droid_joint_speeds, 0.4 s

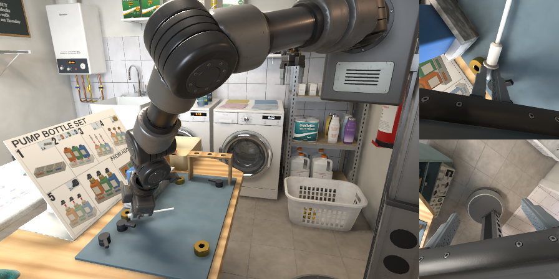R joints 135 54 -128 139 -71 16 -166, 371 -350 331, -1 0 -100, -42 -91 1, 110. L joints 74 69 -122 92 -12 -13 -15, 511 517 42, 50 -8 -86, -72 50 -47, 10. Torso joints 875. Base. Camera -2 883 453, 54 -78 -32, -82 -57 -1

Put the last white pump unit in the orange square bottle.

[-0.01, -0.01, 0.00, -0.03, 0.00, 0.00, -0.02, 0.00, 0.36, 0.38, 0.15, 0.65, -0.53, -0.40, -0.07, 1.00, 0.000, 0.000, 0.000, 0.000]
